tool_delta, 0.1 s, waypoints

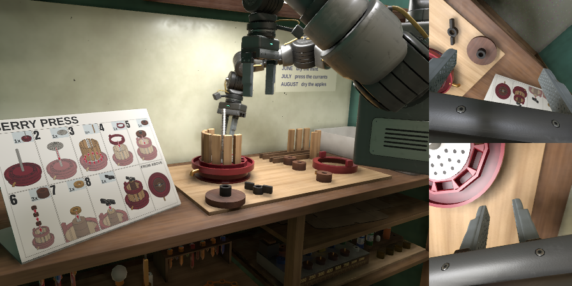R 55 230 1310, -17 97 -18, -73 0 68, 32. L 108 37 813, 0 100 0, -54 0 -84, 110. Base. Camera 1169, 0 20 98, 100 -2 0

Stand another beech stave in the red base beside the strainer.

R500500500500500500500 L500500501 B500500467
